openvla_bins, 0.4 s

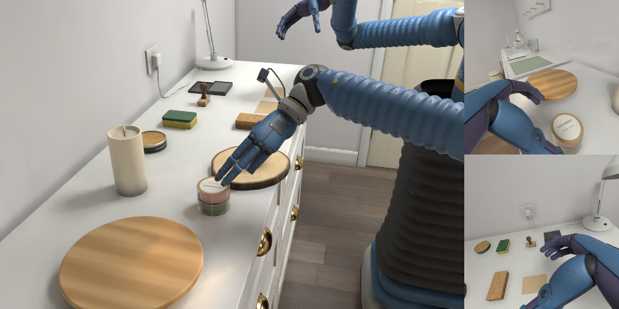R 211 -394 1361, -35 89 -29, -79 -11 61, 116, tips 15 -27 139, 23 111 142, 6 111 142, -11 111 137. L 3 24 890, -57 65 50, 34 -37 86, 106, tips 15 19 142, 23 -102 143, 7 -102 142, -9 -31 70. Camera 1380, -1 -88 -48

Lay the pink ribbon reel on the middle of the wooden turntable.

128 128 128 128 128 128 255 128 128 128 128 128 128 128 128 128 128 128 128 118 139 137 128 128 128 223 128 126 128 128 130 128 127 131 128 128 128 128
